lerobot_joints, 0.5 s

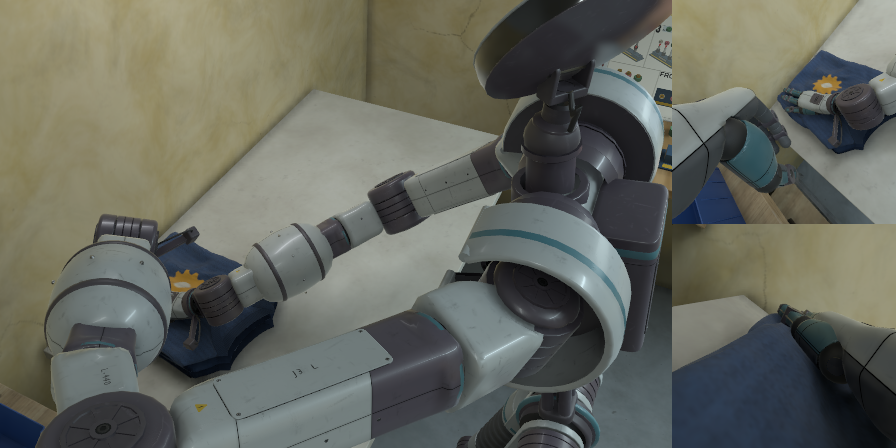R joints 54 15 -73 75 -12 -56 76, 799 64 786, 38 -3 -92, 92 7 38, 36, tips 75 127 92, 38 178 119, 6 189 126. L joints 114 59 -115 115 76 -53 37, 622 222 1085, -15 7 -99, -89 41 17, 28, tips 21 -34 153, 30 -82 155, 6 -82 155. Torso joints 558. Base. Camera -29 789 1989, 33 -68 -66, -90 -43 -1
{"right_j1.pos": 53.7, "right_j2.pos": 15.3, "right_j3.pos": -73.2, "right_j4.pos": 75.1, "right_j5.pos": -11.8, "right_j6.pos": -55.8, "right_j7.pos": 75.6, "right_grip.pos": 31, "right_thumb_x.pos": 75.2, "right_thumb_y.pos": 127.0, "right_thumb_z.pos": 91.8, "right_index_x.pos": 37.8, "right_index_y.pos": 178.1, "right_index_z.pos": 119.0, "right_middle_x.pos": 6.3, "right_middle_y.pos": 189.4, "right_middle_z.pos": 126.1, "left_j1.pos": 114.2, "left_j2.pos": 58.6, "left_j3.pos": -114.6, "left_j4.pos": 115.1, "left_j5.pos": 75.7, "left_j6.pos": -53.0, "left_j7.pos": 37.0, "left_grip.pos": 23, "left_thumb_x.pos": 21.1, "left_thumb_y.pos": -33.9, "left_thumb_z.pos": 153.5, "left_index_x.pos": 29.6, "left_index_y.pos": -82.1, "left_index_z.pos": 154.8, "left_middle_x.pos": 5.7, "left_middle_y.pos": -82.1, "left_middle_z.pos": 154.6, "t1.pos": 558.2, "forward.pos": 0.0, "left.pos": 0.0, "turn_left.pos": 0.0}

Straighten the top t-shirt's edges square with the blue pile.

{"right_j1.pos": 55.3, "right_j2.pos": 16.8, "right_j3.pos": -72.3, "right_j4.pos": 79.2, "right_j5.pos": -6.9, "right_j6.pos": -59.3, "right_j7.pos": 71.5, "right_grip.pos": 28, "right_thumb_x.pos": 72.1, "right_thumb_y.pos": 128.0, "right_thumb_z.pos": 91.8, "right_index_x.pos": 37.4, "right_index_y.pos": 175.6, "right_index_z.pos": 121.3, "right_middle_x.pos": 6.1, "right_middle_y.pos": 188.5, "right_middle_z.pos": 126.2, "left_j1.pos": 114.2, "left_j2.pos": 58.7, "left_j3.pos": -114.6, "left_j4.pos": 115.1, "left_j5.pos": 75.7, "left_j6.pos": -53.0, "left_j7.pos": 37.0, "left_grip.pos": 23, "left_thumb_x.pos": 21.2, "left_thumb_y.pos": -33.4, "left_thumb_z.pos": 153.8, "left_index_x.pos": 29.8, "left_index_y.pos": -82.4, "left_index_z.pos": 154.8, "left_middle_x.pos": 5.7, "left_middle_y.pos": -81.9, "left_middle_z.pos": 154.5, "t1.pos": 558.3, "forward.pos": 0.0, "left.pos": 0.0, "turn_left.pos": 0.0}
